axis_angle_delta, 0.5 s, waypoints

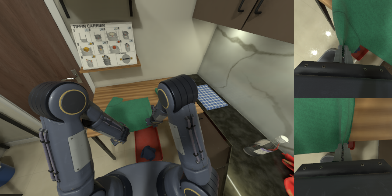R 446 -95 29, 36 6 -93, 15 -99 0, 3. L 349 144 40, 30 23 -92, 61 -80 0, 5. Base. Head -7 46. Camera 53 -9 724, 69 -8 -72, -12 -99 0

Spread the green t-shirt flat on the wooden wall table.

right position: 1.1 0.0 1.7; rotation: -0.11 0.99 -0.03 5.8; gripper: 0.0
left position: 1.8 0.3 3.4; rotation: -0.38 0.56 -0.74 9.0; gripper: 0.7
base: 0.0 0.0 0.0
